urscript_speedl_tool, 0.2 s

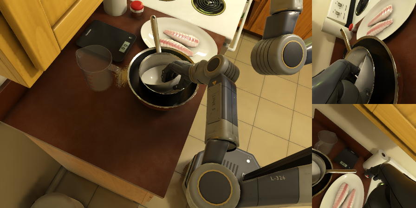R 212 447 633, 0 100 0, -92 0 40, 96, tips 15 -12 123, 21 106 124, 4 106 125, -13 107 122, -28 104 102. L 127 678 426, -32 93 -16, 31 -6 -95, 4, tips 16 -39 121, 20 -61 124, 2 -55 125, -13 -57 121, -29 -59 109. Camera 802, 8 89 46, 100 -9 0

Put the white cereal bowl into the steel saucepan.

speedl(in_tool([0.000, 0.000, 0.000, 0.00, 0.00, 0.00]), a=5) # right
rq_move(0) # right
set_thumb([0.000, 0.000, 0.000]) # right
set_index([0.000, 0.000, 0.000]) # right
set_middle([0.000, 0.000, 0.000]) # right
set_ring([0.000, 0.000, 0.000]) # right
set_little([0.000, 0.000, 0.000]) # right
speedl(in_tool([-0.007, -0.018, -0.019, 0.00, 0.00, 0.00]), a=5) # left
rq_move(211) # left
set_thumb([-0.003, 0.028, 0.004]) # left
set_index([0.000, -0.015, 0.002]) # left
set_middle([0.001, -0.031, 0.000]) # left
set_ring([-0.001, -0.032, 0.000]) # left
set_little([0.000, -0.022, 0.000]) # left
